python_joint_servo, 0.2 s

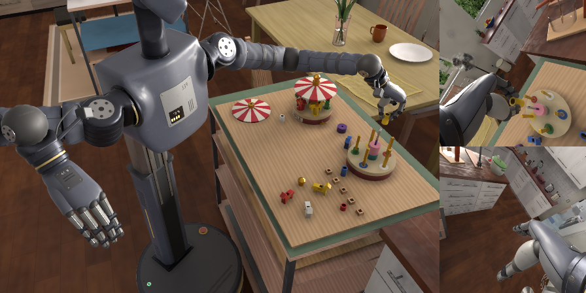R joints 67 124 -36 132 112 -71 20, 304 -409 1329, 0 0 -100, 100 0 0, 96, tips 15 -12 123, 21 106 124, 4 106 125, -13 107 122, -28 104 102. L joints 35 62 -19 90 38 -82 37, 560 545 1114, -6 9 -99, -84 -54 0, 13, tips 15 -31 124, 24 -58 125, 6 -59 126, -10 -41 57, -22 -41 51. Torso joints 846. Base. Camera 796 -569 1903, -51 54 -67, 76 65 -5
right.servo_j([1.177, 2.159, -0.621, 2.308, 1.951, -1.239, 0.345])
right.gripper.move(0.096)
right.move_thumb(0.015, -0.012, 0.123)
right.move_index(0.021, 0.106, 0.124)
right.move_middle(0.004, 0.106, 0.125)
right.move_ring(-0.013, 0.107, 0.122)
right.move_little(-0.028, 0.104, 0.102)
left.servo_j([0.603, 1.076, -0.328, 1.568, 0.655, -1.437, 0.652])
left.gripper.move(0.013)
left.move_thumb(0.015, -0.031, 0.124)
left.move_index(0.024, -0.058, 0.125)
left.move_middle(0.006, -0.059, 0.126)
left.move_ring(-0.010, -0.041, 0.057)
left.move_little(-0.022, -0.041, 0.051)
torso.move(0.846)
base.move(0.000, 0.000, 0.000)

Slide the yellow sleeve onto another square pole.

right.servo_j([1.172, 2.155, -0.614, 2.303, 1.952, -1.243, 0.346])
left.servo_j([0.448, 1.176, -0.264, 1.568, 0.733, -1.319, 0.651])
left.gripper.move(0.000)
left.move_thumb(0.016, -0.042, 0.121)
left.move_index(0.023, -0.053, 0.123)
left.move_middle(0.006, -0.053, 0.123)
left.move_ring(-0.010, -0.042, 0.056)
left.move_little(-0.022, -0.042, 0.050)
torso.move(0.844)
